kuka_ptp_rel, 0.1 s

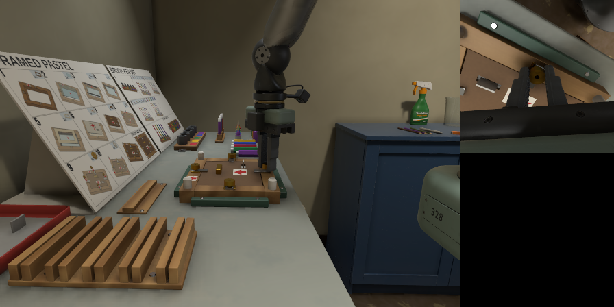R joints 58 31 13 124 -15 27 -66, 325 -303 45, 0 0 -100, -54 84 0, 18. Torso joints 513. Base. Camera 392 326 219, 2 -97 -23, -100 -2 0

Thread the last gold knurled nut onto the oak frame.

PTP_REL {A1 -2.77, A2 -0.20, A3 -3.18, A4 0.04, A5 3.45, A6 -0.27, A7 9.23}
GRIP(0.0)
